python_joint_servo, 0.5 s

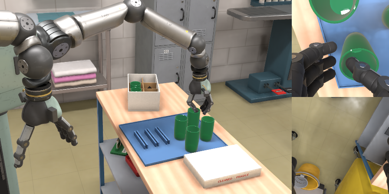R joints 129 19 -104 118 -71 32 100, 409 -36 1052, 0 0 -100, 0 100 0, 126, tips 0 -75 145, 23 74 147, 0 74 147, -23 74 147. L joints -26 106 -10 70 -53 22 129, 376 760 849, 7 8 -99, -68 -73 -11, 13, tips 0 17 145, 23 -14 146, 0 -14 147, -23 -13 146. Torso joints 689. Base. Camera 1080 -439 1569, -58 69 -44, 75 66 3
right.servo_j([2.259, 0.329, -1.823, 2.061, -1.236, 0.563, 1.745])
right.gripper.move(0.126)
right.move_thumb(0.000, -0.075, 0.145)
right.move_index(0.023, 0.074, 0.147)
right.move_middle(0.000, 0.074, 0.147)
right.move_ring(-0.023, 0.074, 0.147)
left.servo_j([-0.455, 1.847, -0.182, 1.219, -0.929, 0.380, 2.247])
left.gripper.move(0.013)
left.move_thumb(0.000, 0.017, 0.145)
left.move_index(0.023, -0.014, 0.146)
left.move_middle(0.000, -0.014, 0.147)
left.move_ring(-0.023, -0.013, 0.146)
torso.move(0.689)
base.move(0.000, 0.000, 0.000)

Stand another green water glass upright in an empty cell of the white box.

left.gripper.move(0.000)
left.move_thumb(0.000, 0.008, 0.145)
left.move_index(0.023, -0.006, 0.147)
left.move_middle(0.000, -0.005, 0.147)
left.move_ring(-0.023, -0.005, 0.146)
